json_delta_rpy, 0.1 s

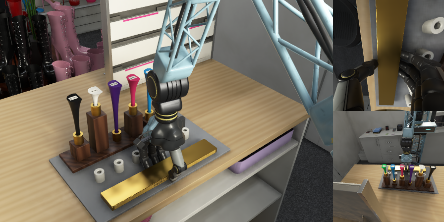R 664 -40 31, 0 0 -100, 99 14 0, 54, tips 0 -39 176, 30 38 178, 0 38 178, -30 38 178. Camera 34 353 736, 70 -44 -57, -51 -86 3

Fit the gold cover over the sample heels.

{"arm": {"position": {"x": 0.0, "y": 0.0, "z": 10.0}, "grip": 0.26}}
